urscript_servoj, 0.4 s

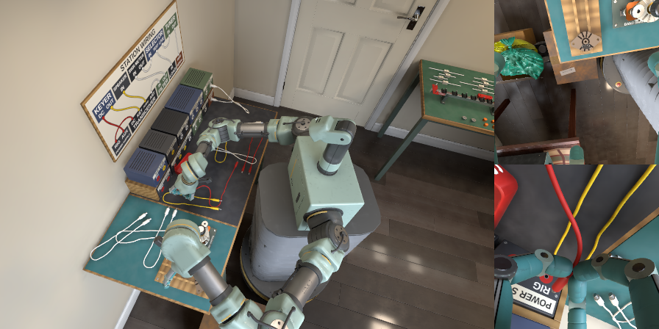R joints 70 22 -67 103 109 -140 50, 543 -100 67, 30 -11 -95, 29 96 -2, 3, tips 0 -13 133, 4 3 133, -8 5 132. L joints 121 49 -93 97 -118 136 -89, 458 283 310, 0 0 -100, 0 -100 0, 142, tips 0 82 147, 71 -41 147, -71 -41 147. Torso joints 261. Base. Camera 359 513 1190, -7 -56 -83, -100 6 5
servoj([1.2187, 0.3759, -1.1740, 1.7975, 1.8948, -2.4449, 0.8660]) # right
rq_move(250) # right
set_thumb([0.000, -0.013, 0.133]) # right
set_index([0.004, 0.003, 0.133]) # right
set_middle([-0.008, 0.005, 0.132]) # right
servoj([2.1044, 0.8476, -1.6221, 1.6991, -2.0587, 2.3733, -1.5582]) # left
rq_move(0) # left
set_thumb([0.000, 0.082, 0.147]) # left
set_index([0.071, -0.041, 0.147]) # left
set_middle([-0.071, -0.041, 0.147]) # left
set_torso([0.261])
set_base([0.000, 0.000, 0.0000])

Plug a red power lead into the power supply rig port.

servoj([1.0686, 0.3099, -1.0445, 1.6095, 1.6089, -2.3397, 0.5733]) # right
rq_move(255) # right
set_thumb([0.000, -0.009, 0.131]) # right
set_index([-0.001, -0.001, 0.129]) # right
set_middle([-0.005, 0.003, 0.130]) # right
servoj([2.1034, 0.8489, -1.6212, 1.7003, -2.0584, 2.3726, -1.5574]) # left
set_base([0.000, 0.000, -0.0003])
